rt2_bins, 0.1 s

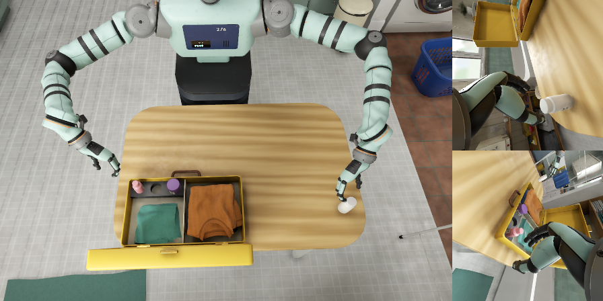R 564 -334 139, 30 -13 -94, 30 95 -3, 43, tips 12 12 104, 18 67 105, 3 67 105. L 645 427 117, 46 30 -84, -53 85 1, 56, tips 13 -5 105, 18 -74 105, 3 -74 105. Base. Camera 937 28 981, -46 2 -89, 2 100 1

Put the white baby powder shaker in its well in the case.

0 128 128 128 128 128 128 119 128 128 128 128 128 128 128 128 128 130 129 124 128 128 128 86 128 127 128 128 129 128 128 129 128 128 128 128
